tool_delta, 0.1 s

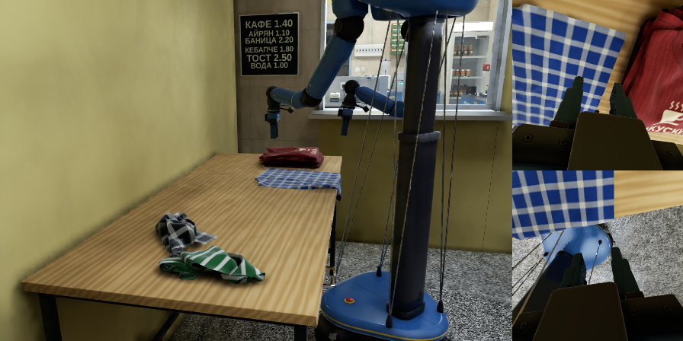R 435 334 2063, -13 99 3, 23 0 97, 35. L 90 363 2179, 1 100 -1, 24 0 97, 38. Base. Camera 1359, 0 25 97, 100 2 0

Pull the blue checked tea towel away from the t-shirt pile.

R508498489500502510500 L528521497499501510500 B500500500
